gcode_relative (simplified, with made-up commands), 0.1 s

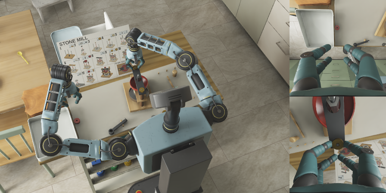R 579 -34 189, 0 0 -100, 23 97 0, 23, tips 19 -19 131, 19 20 130, -19 7 127, -19 -7 127. L 403 360 300, 0 -1 -100, 0 -100 1, 31, tips 19 23 131, 19 -24 131, -19 -24 131, -19 24 131. Base. Camera -532 362 1649, 51 -21 -83, -37 -93 1

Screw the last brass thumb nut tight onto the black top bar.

T1 G91 G1 X-0.8 Y3.6 Z-0.1 A0.0 B0.0 C11.5 S32.3
T1 M100 (thumb) 0.1 -2.6 0.1
T1 M100 (index) 0.0 2.7 0.1
T1 M100 (middle) 0.0 5.3 1.2
T1 M100 (ring) 0.0 -4.8 1.2
T2 G91 G1 X0.0 Y0.0 Z0.0 A0.0 B0.0 C0.0 S31.5
